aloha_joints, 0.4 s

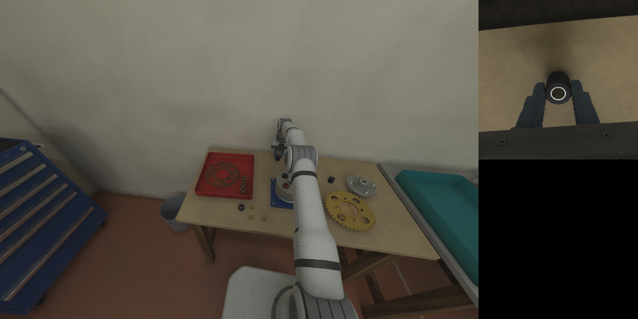R joints -4 71 36 0 73 3, 813 54 34, 0 0 -100, 2 -100 0, 29. Torso joints 465. Base. Head 10 42. Camera 6 165 703, 73 13 -67, 18 -98 0
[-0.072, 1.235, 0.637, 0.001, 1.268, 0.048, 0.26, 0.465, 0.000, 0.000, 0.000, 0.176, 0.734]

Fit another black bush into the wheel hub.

[-0.061, 1.027, 0.917, 0.001, 1.194, 0.014, 0.00, 0.465, 0.000, 0.000, 0.000, 0.174, 0.732]
